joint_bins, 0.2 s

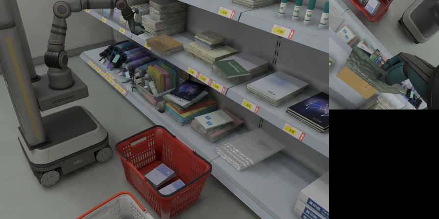R joints -40 20 -65 84 -150 -63 -26, 569 -90 765, 90 -1 -43, -43 1 -90, 5, tips 13 30 104, 19 47 105, 3 49 104. Torso joints 160. Base. Camera -343 -1595 1378, 48 68 -56, 81 -58 0

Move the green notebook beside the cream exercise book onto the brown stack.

127 125 135 149 143 168 116 0 129 128 128 128 128 128 129 128 129 128 128 128 128
